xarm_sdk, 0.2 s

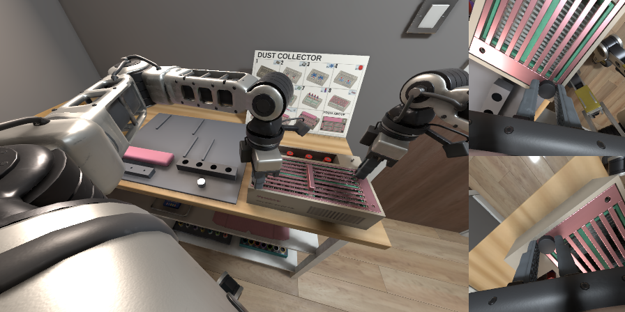R 526 -50 911, 0 0 -100, -100 4 0, 24. L 335 154 910, 0 0 -100, -73 -68 0, 24. Base. Head 37 44. Camera 105 50 1226, 57 44 -69, 61 -79 0
right.set_servo_cartesian([526.3, -50.2, 911.2, -180.0, 0.2, -92.3])
right.set_gripper_position(184)
left.set_servo_cartesian([334.8, 154.3, 910.3, 180.0, -0.1, -47.1])
left.set_gripper_position(184)
base.move(0.0, 0.0, 0.0)
head.move(37.4, 43.9)

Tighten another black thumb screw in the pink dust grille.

right.set_servo_cartesian([525.9, -50.6, 911.1, -179.9, 0.1, -105.1])
right.set_gripper_position(117)
left.set_servo_cartesian([334.9, 154.4, 910.2, 180.0, -0.1, -58.9])
left.set_gripper_position(117)
base.move(-0.1, 0.0, 0.0)
